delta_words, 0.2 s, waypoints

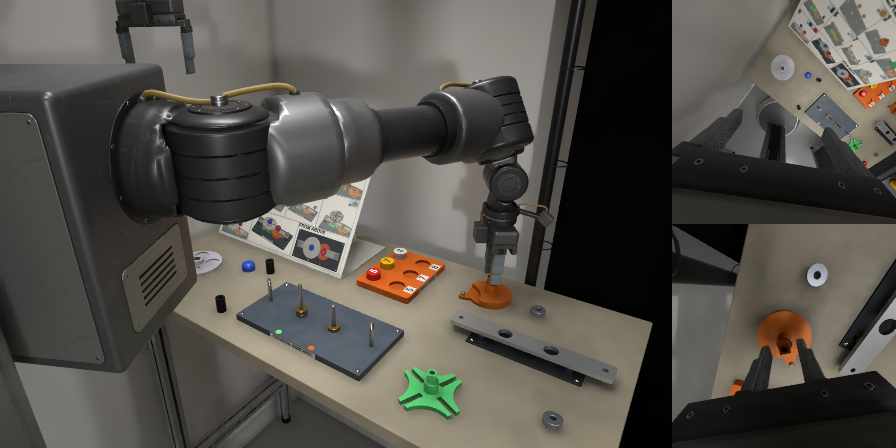R 312 526 868, 0 100 0, -3 0 -100, 35. L -339 115 972, 0 100 0, 99 0 -17, 110. Base. Camera 586, -1 42 91, 100 2 0

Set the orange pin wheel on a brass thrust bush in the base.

R down 9 tipaway 0 L right 0 B500500500
